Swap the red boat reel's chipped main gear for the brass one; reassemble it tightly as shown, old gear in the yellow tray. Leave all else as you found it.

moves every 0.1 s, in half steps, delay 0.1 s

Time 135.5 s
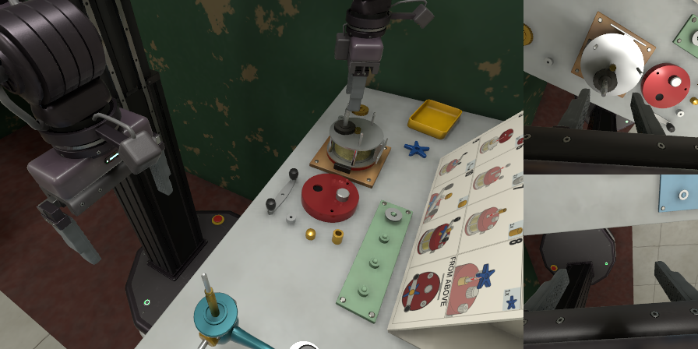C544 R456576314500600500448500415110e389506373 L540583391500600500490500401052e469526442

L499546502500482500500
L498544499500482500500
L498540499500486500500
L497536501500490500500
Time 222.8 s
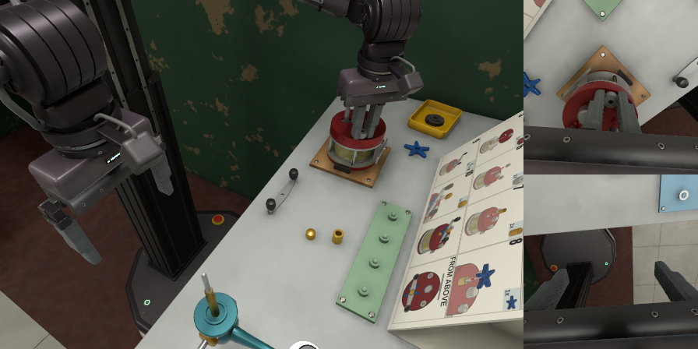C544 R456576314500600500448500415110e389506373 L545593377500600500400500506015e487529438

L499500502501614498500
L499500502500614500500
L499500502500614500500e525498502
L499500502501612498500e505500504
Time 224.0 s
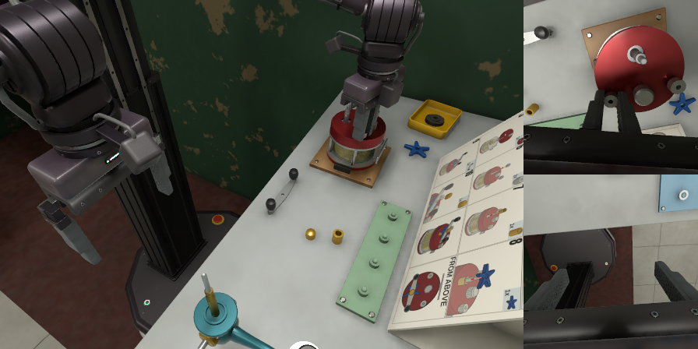C544 R456576314500600500448500415110e389506372 L545593377500600500580500560015e494528438

hold
hold
hold
hold
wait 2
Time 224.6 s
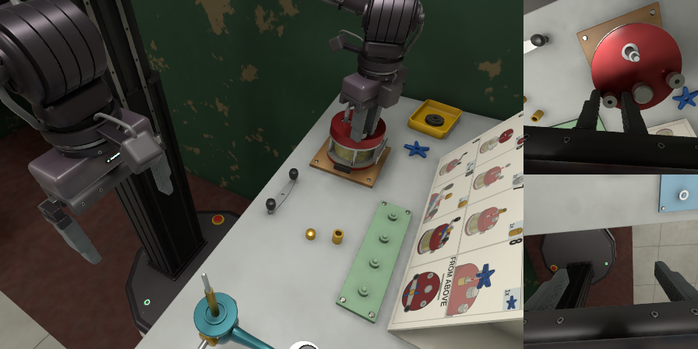C544 R456576314500600500448500415110e389506372 L545593377500600500582500557025e495528438

L498498499
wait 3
L497500501500452500500
L497500501500402500500
L497498501500388500500
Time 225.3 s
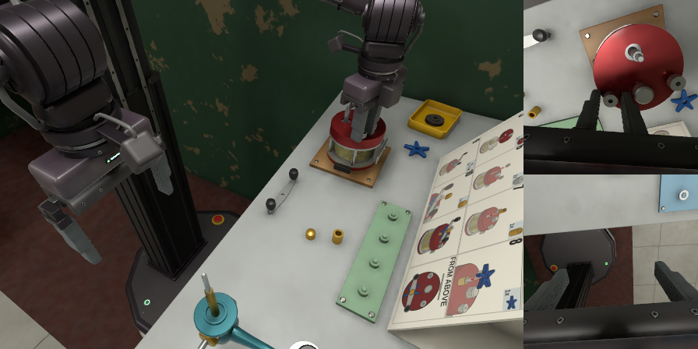C544 R456576314500600500448500415110e389506372 L545593377500600500573500569025e493528438

L497498501501388498500
L498498499501388498500
L498498499499388497500
L499500502498388499500
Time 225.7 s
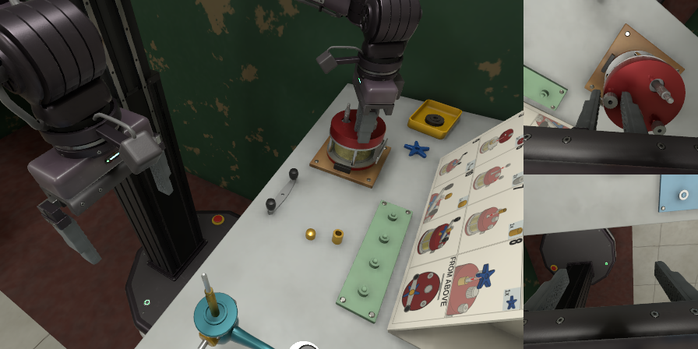C544 R456576314500600500448500415110e389506372 L545593377500600500493500600025e486528438

L499500502500388500500
L498498499500388500500
L500498500501388498500
L499500502500388500500
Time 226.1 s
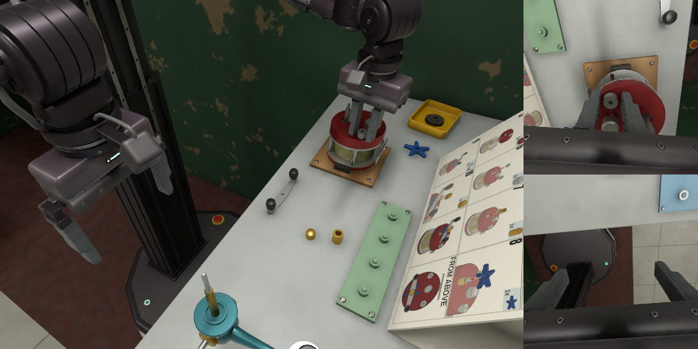C544 R456576314500600500448500415110e389506372 L545593377500600500419500559025e482528439

L499500502500388500500
L497498501500388500500
L497498501500388500500
L498498499500388500500
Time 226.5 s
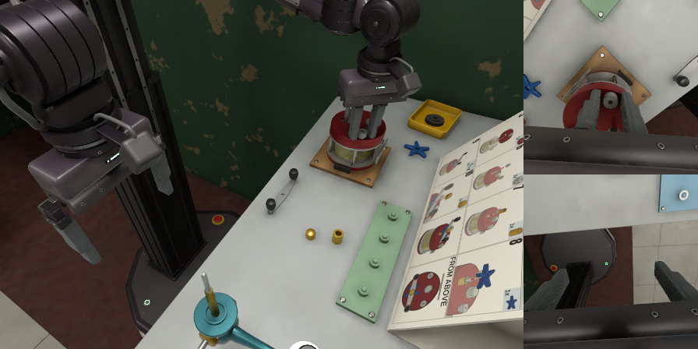C544 R456576314500600500448500415110e389506372 L545593377500600500403500476025e480528439

L500498500501388498500
L500500500500388500500
L499500502500388500500
L497498501500388500500e509504475
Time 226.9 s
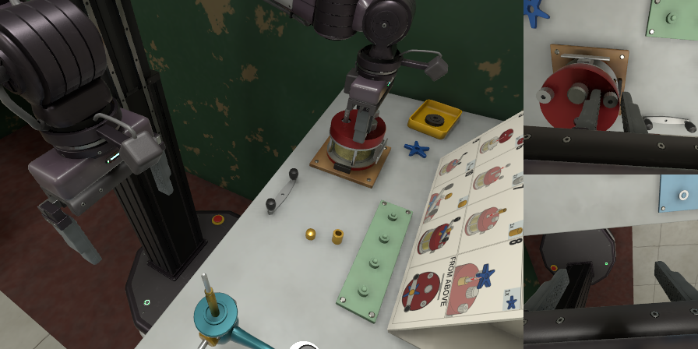C544 R456576314500600500448500415110e389506372 L545593376500600499467499406025e481528436

L499498502500388500500
L497500501500388500500
L499500502500388500500
L497498501500388500500
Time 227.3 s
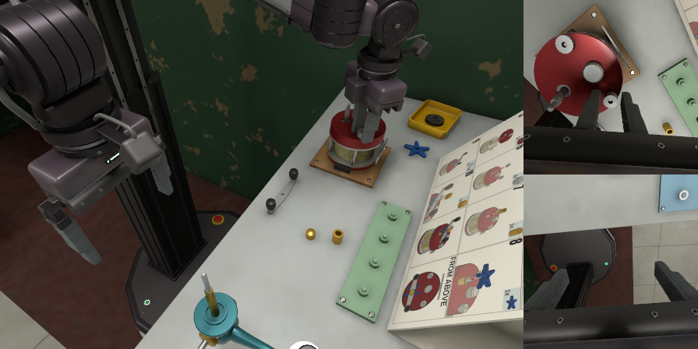C544 R456576314500600500448500415110e389506372 L545593377500600499551499414025e482529429

L497498501502388501500e506498477
L499500502500388500500e505500491
L499500502500388500500e503500499
L499498502500388500500e503500503
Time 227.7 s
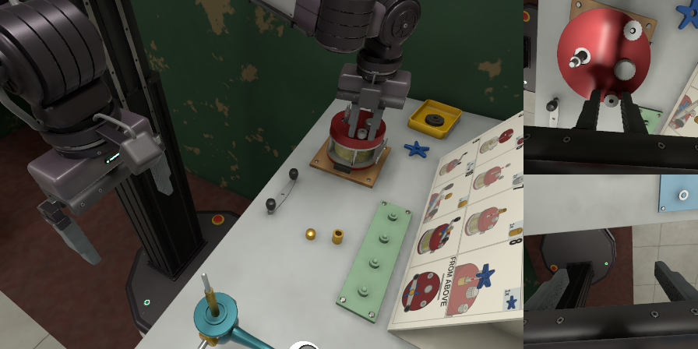C544 R456576314500600500448500415110e389506372 L545593377500600500596500474025e482528426

L499498502500388500500e501500498
L497500501500386500500e499500497
L500498500500386500500e500500500
L499498502500388500500e500500500
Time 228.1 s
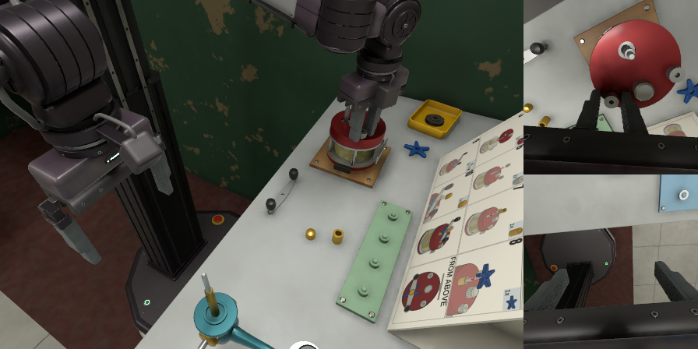C544 R456576314500600500448500415110e389506372 L545593377500600500582500557025e483528426

L499500502498396499474e497500490
L497500501500434500500
L497498501500478500500
hold
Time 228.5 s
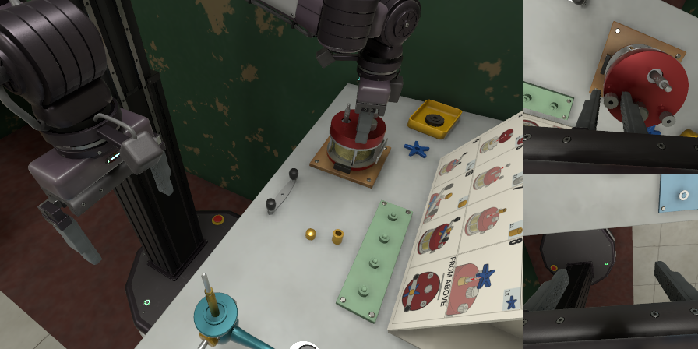C544 R456576314500600500448500415110e389506373 L545593377500600500524500597025e482528424

hold
hold
hold
hold
L500500500500548500500
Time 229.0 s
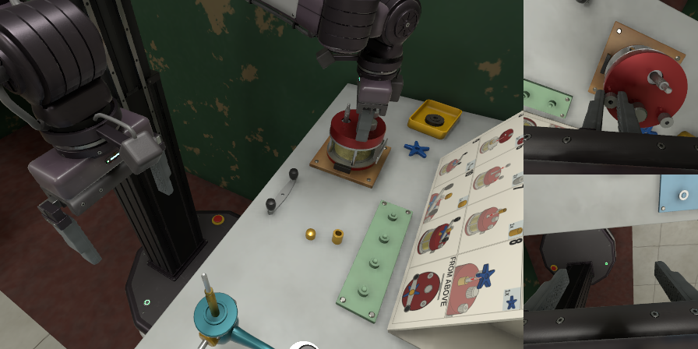C544 R456576314500600500448500415110e389506373 L545593377500600500523500597015e482528424

L500500500500594500500
L500500500500610500500
L500500500500610500500
L498500499500610500500
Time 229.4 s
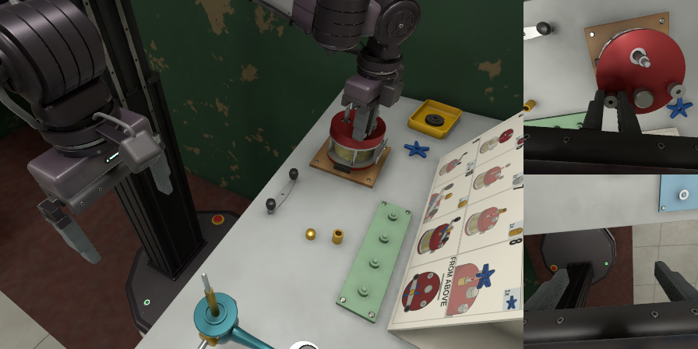C544 R456576315500600500448500415110e389506373 L545593377500600500579500561015e483529430

L498500499500610500500
L498500499500610500500
L498500499500608500500
L498500499500608500500
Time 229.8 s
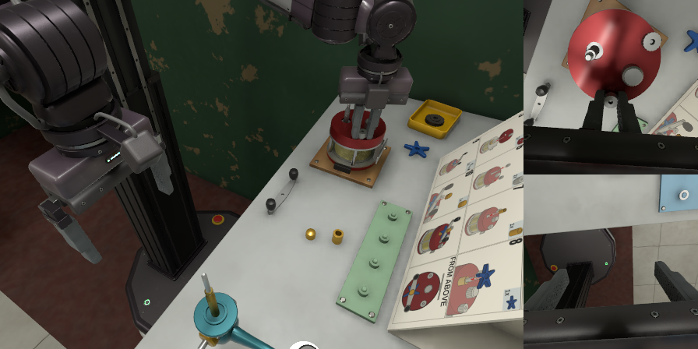C544 R456576315500600500448500415110e389506373 L545593377500600500598500480015e481529436

L498500499500610500500
L498500499500610500500
L498500499500610500500
L498500499500610500500
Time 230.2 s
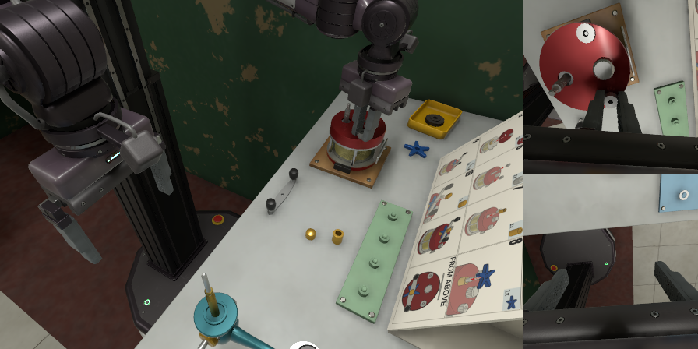C544 R456576315500600500448500415110e389506373 L545593377500600500540500408015e481528439

L498500499500608500500
L497500501500608500500
L497500501500610500500
L497500501500610500500
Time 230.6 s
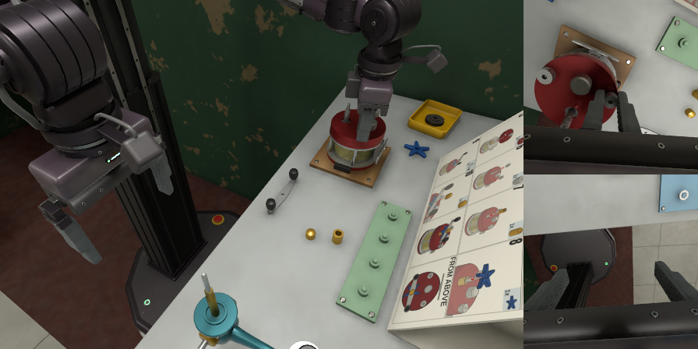C544 R456576314500600500448500415110e389506372 L545593377500600500467500405015e481528439

L497500501500608500500
L497500501500610500500e522500497
L497500501500610500500
L497500501500610500500
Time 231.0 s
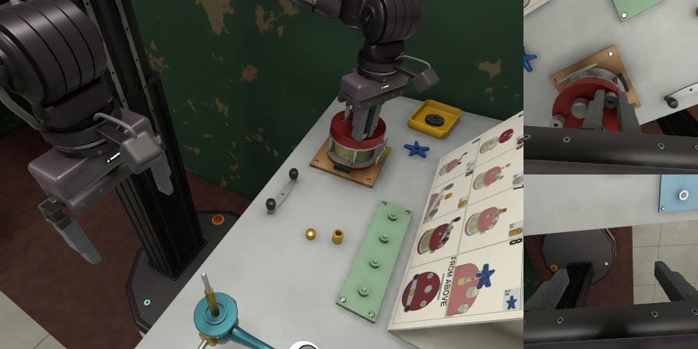C544 R456576314500600500448500415110e389506372 L545593377500600500404500473015e485528439

L497500501500610500500
L497500501500608500500
L497500501500610500500
L497500501501610498500
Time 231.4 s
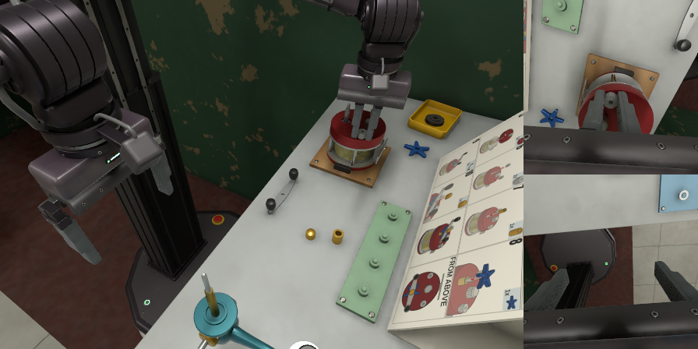C544 R456576314500600500448500415110e389506372 L545594377500600500416500554015e492528438

L499500502501610498500e526498505
L499500502500612500500e506500502
L499500502500604500500e500500500
L497500501500566500500
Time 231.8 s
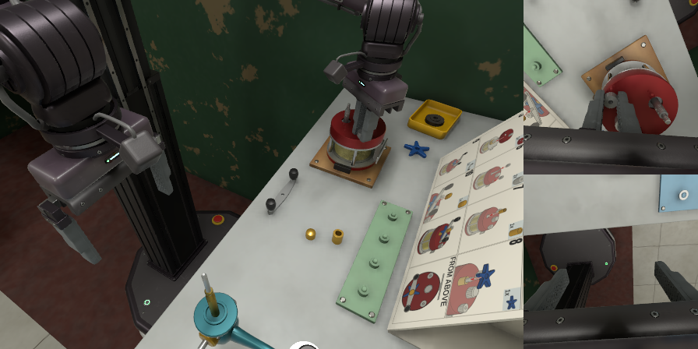C544 R456576314500600500448500415110e389506373 L545594377500600500473500596016e495528438

hold
hold
hold
L499500502500550500500e502500501
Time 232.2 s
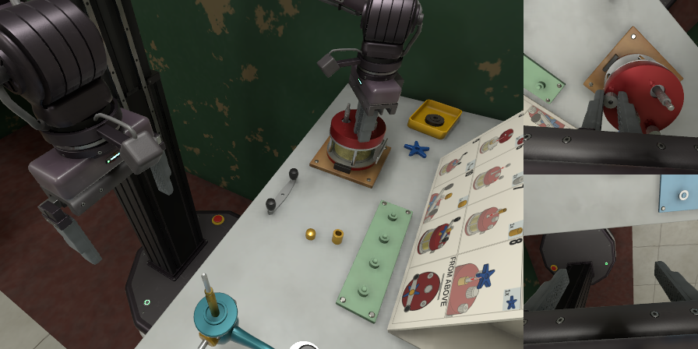C544 R456576314500600500448500415110e389506372 L545594377500600500491500600016e495528438

L499500502500592500510e500500500
L497500501500566500500
hold
hold
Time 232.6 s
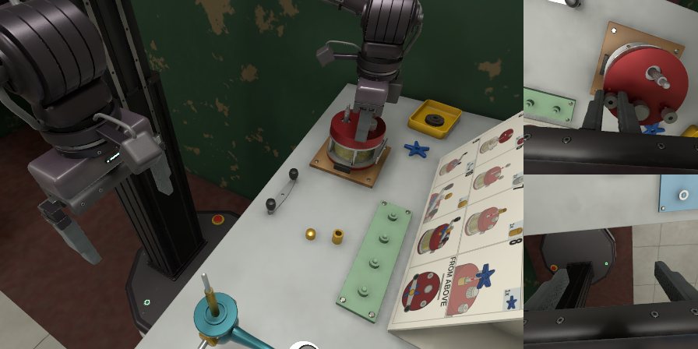C544 R456576314500600500448500415110e389506372 L545594377500600500535500594026e495528438

hold
hold
L500490500500486500500
L500480500500470500500
L498476499500458500500
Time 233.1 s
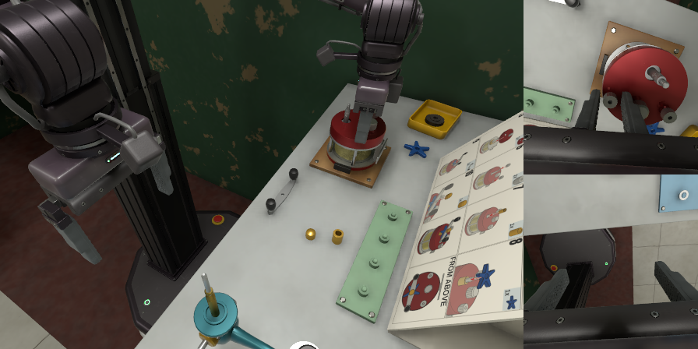C544 R456576315500600500448500415110e389506372 L545593377500600500531500595026e494528437

L497474497501448498508
L491482482501444498500
L484494462500444500500
L477510439500446500500
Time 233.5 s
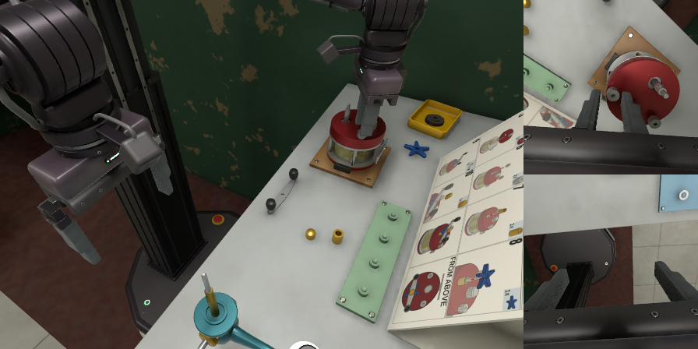C544 R456576314500600500448500415110e389506372 L544588374500600500488500599026e487529432

L472524424500446500500
L467532418500444500500
L466534416498444499500
L466534416498446499500
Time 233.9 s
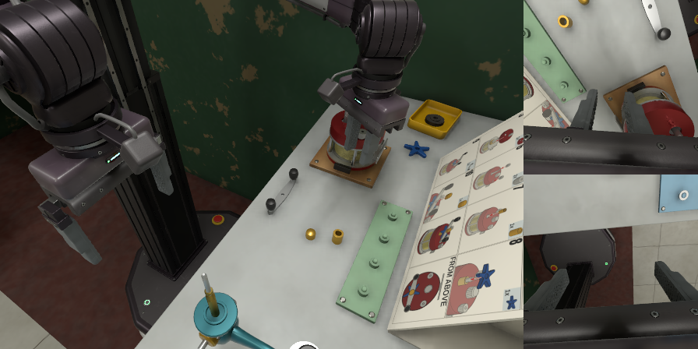C544 R456576314500600500448500415110e389506372 L539593359500600501452499588034e493529431

L467534418498446499500
L469532425498446499500
L474530436498446499500
L481524453498454499500
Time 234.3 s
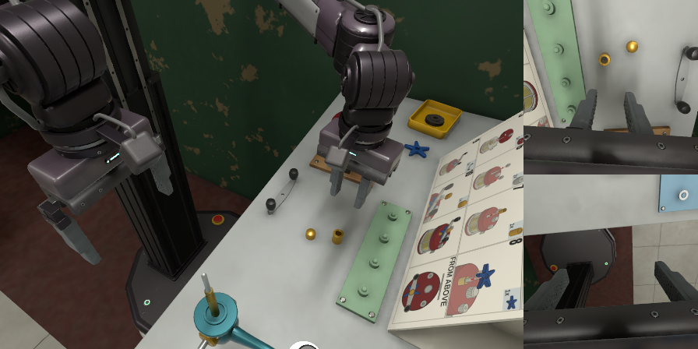C544 R456576314500600500448500415110e389506372 L531602339500600500417500556034e499527419

L488518473500466500500
L493508489500482500500
hold
hold
